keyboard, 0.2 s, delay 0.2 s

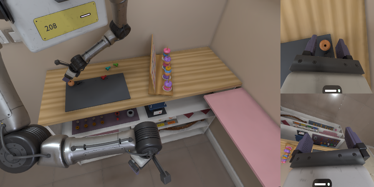R 26 598 196, 0 100 0, -73 0 -69, 94. L -482 752 784, -67 74 5, 7 0 100, 56. Base. Camera 1679, 1 76 65, 100 -1 0

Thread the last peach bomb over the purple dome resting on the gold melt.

L> f16
